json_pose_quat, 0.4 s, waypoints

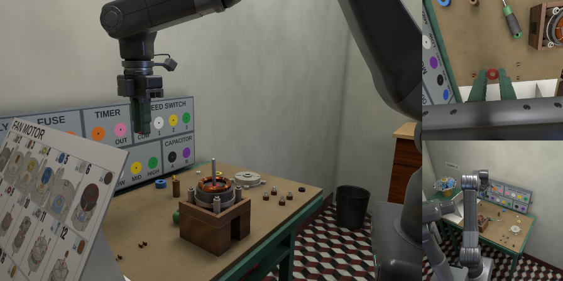R 674 69 245, 1 0 -100, -96 28 -1, 18. Base. Camera 243 608 381, 41 -88 -24, -91 -42 -1
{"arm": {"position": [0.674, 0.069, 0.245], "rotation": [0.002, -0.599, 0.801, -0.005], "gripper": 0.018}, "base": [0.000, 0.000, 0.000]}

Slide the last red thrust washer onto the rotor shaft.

{"arm": {"position": [0.514, 0.072, 0.245], "rotation": [0.000, -0.599, 0.801, -0.003], "gripper": 0.000}}
